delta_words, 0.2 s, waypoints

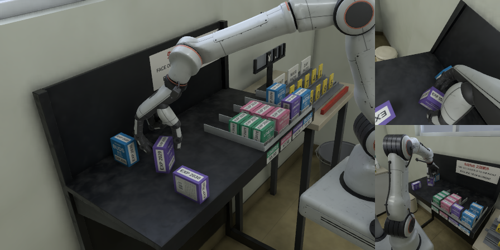R -120 571 928, 13 99 -4, -96 14 25, 68, tips 21 22 177, 33 111 178, 9 112 178, -14 57 94, -31 55 84. Base. Camera 651, -4 48 88, 100 8 0

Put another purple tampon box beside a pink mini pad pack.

R right 0 close 20t501513500i500489500m500489500r500500500l501500499
